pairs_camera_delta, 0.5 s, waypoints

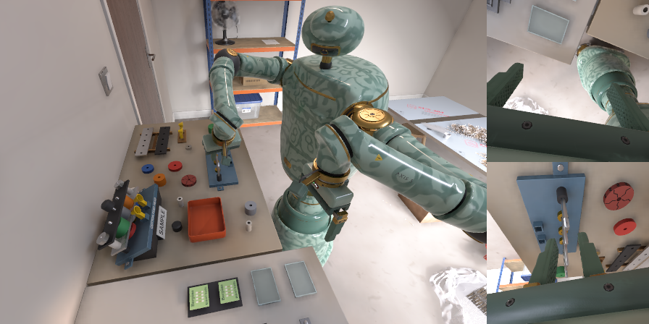R -87 -21 810, -20 43 88, -92 23 -33, 27. L 169 124 548, -2 77 63, -32 -60 73, 110. Base. Camera 1528, 2 -77 -63

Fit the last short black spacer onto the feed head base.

R: position x=+2 y=-72 z=+78 rotation rx=-3.5 ry=+12.1 rz=+7.9 grip=+6 | L: position x=+0 y=+0 z=+0 | base forward=+0 left=+0 turn_left=+0.0
